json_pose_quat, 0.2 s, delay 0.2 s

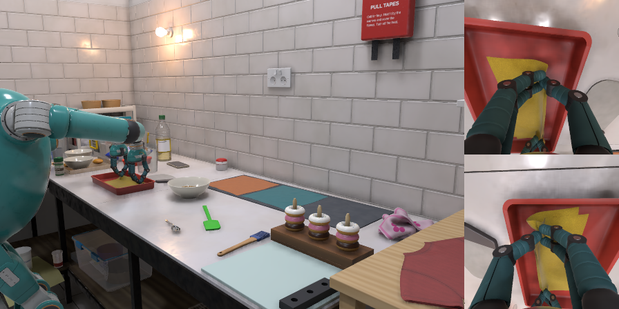R 545 63 799, 6 1 -100, -100 -4 -6, 0, tips 0 -8 145, 12 4 146, -12 5 147. L 539 252 799, 4 1 -100, 100 4 4, 0, tips 0 5 145, 12 -2 145, -12 -5 146. Base. Camera -231 -1577 1246, 61 77 -19, 78 -63 -2
{"right": {"position": [0.545, 0.063, 0.799], "rotation": [0.026, -0.721, 0.693, -0.016], "gripper": 0.000, "thumb": [0.000, -0.008, 0.145], "index": [0.012, 0.004, 0.146], "middle": [-0.012, 0.005, 0.147]}, "left": {"position": [0.539, 0.252, 0.799], "rotation": [0.012, 0.693, 0.721, 0.018], "gripper": 0.000, "thumb": [0.000, 0.005, 0.145], "index": [0.012, -0.002, 0.145], "middle": [-0.012, -0.005, 0.146]}, "base": [0.000, 0.000, 0.000]}

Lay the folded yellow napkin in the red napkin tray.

{"right": {"position": [0.550, 0.063, 0.795], "rotation": [0.041, -0.720, 0.692, -0.031], "thumb": [0.000, 0.004, 0.139], "index": [0.012, -0.005, 0.142], "middle": [-0.012, -0.007, 0.142]}, "left": {"position": [0.544, 0.252, 0.795], "rotation": [0.025, 0.693, 0.720, 0.028], "thumb": [0.000, -0.007, 0.139], "index": [0.012, 0.006, 0.142], "middle": [-0.012, 0.005, 0.142]}}
